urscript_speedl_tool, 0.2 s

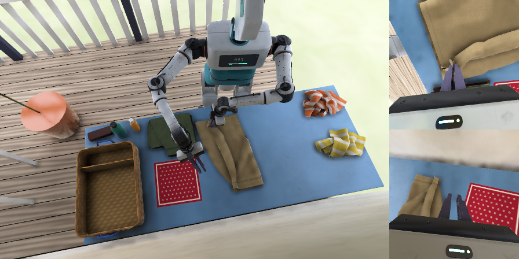R 7 1129 225, 39 81 -44, -91 26 -33, 17. L 77 1240 528, -17 98 -3, 17 0 -98, 5. Base. Camera 1296, -3 93 37, 100 3 0

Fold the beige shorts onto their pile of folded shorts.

speedl(in_tool([-0.002, -0.002, 0.000, 0.00, 0.00, 0.00]), a=5) # right
rq_move(221) # right
speedl(in_tool([0.000, 0.000, 0.000, -0.01, 0.02, 0.00]), a=5) # left
rq_move(255) # left
set_base([0.000, 0.000, 0.00])
